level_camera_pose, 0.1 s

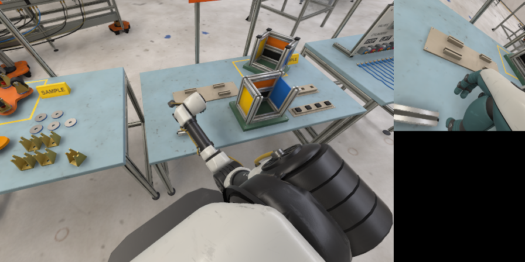R -8 640 545, 2 100 -1, 8 1 100, 44, tips 15 17 125, 24 76 126, 7 77 125, -10 40 66, -22 39 59. Base. Head -35 55. Camera 766, 0 82 57, 100 0 0
R498660386502600499508501600044t500500500i500500500m500500500r500500500l500500500 B500500500 E500500

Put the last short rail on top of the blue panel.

R489665382500600499493501600044
